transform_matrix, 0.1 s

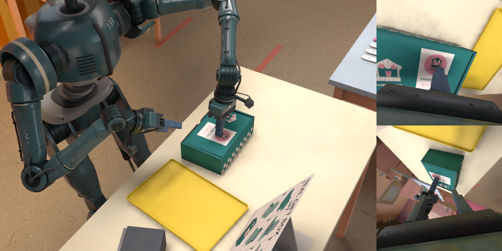R 388 18 188, 33 77 -55, -80 -8 -60, 60. L 462 172 93, 4 -25 -97, 13 -96 26, 0. Base. Camera 1135 -759 1179, -48 56 -68, 77 63 -3
right matrix: 0.504 -0.799 0.328 0.388 -0.634 -0.084 0.769 0.018 -0.587 -0.596 -0.549 0.188; gripper: 0.060
left matrix: 0.990 0.134 0.040 0.462 0.140 -0.957 -0.254 0.172 0.004 0.257 -0.967 0.093; gripper: 0.000
base: 0.000 0.000 0.000

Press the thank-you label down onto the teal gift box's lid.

right matrix: 0.504 -0.800 0.326 0.388 -0.633 -0.085 0.769 0.015 -0.588 -0.594 -0.550 0.188
left matrix: 0.990 0.134 0.038 0.462 0.139 -0.957 -0.254 0.171 0.003 0.256 -0.967 0.085
